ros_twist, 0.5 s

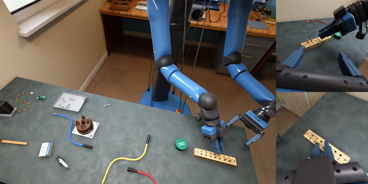R 667 -8 65, 66 22 -71, 39 -92 7, 16. L 613 110 75, 36 -87 -34, -92 -38 0, 94. Base. Camera 848 -411 708, -65 11 -75, 14 99 3

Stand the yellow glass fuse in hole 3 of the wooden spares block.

right_twist: {linear: {x: -0.155, y: -0.242, z: 0.044}, angular: {x: -0.83, y: 0.02, z: 0.09}}
right_gripper: {position: 0.016}
left_twist: {linear: {x: 0.000, y: 0.000, z: 0.000}, angular: {x: 0.00, y: 0.00, z: 0.00}}
left_gripper: {position: 0.094}
cmd_vel: {linear: {x: 0.000, y: 0.000}, angular: {z: 0.000}}
